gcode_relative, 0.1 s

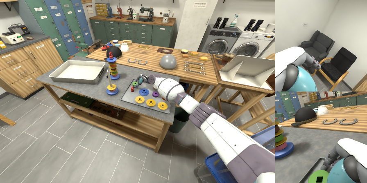R 941 -16 26, 5 67 -74, 100 -8 0, 35, tips 22 19 153, 22 95 155, 9 54 93. L 498 492 619, 70 49 -52, 57 -82 0, 119, tips 21 14 152, 30 -130 154, 6 -130 154. Base. Head -2 45. Camera 159 -3 688, 71 -3 -70, -4 -100 0

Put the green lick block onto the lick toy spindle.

T1 G91 G1 X0.0 Y0.0 Z0.0 A0.0 B0.0 C0.0 S20.0
T1 M100 (thumb) 0.4 5.6 -0.5
T1 M100 (index) -0.1 -4.4 -0.4
T1 M100 (middle) 0.0 -0.5 -2.8
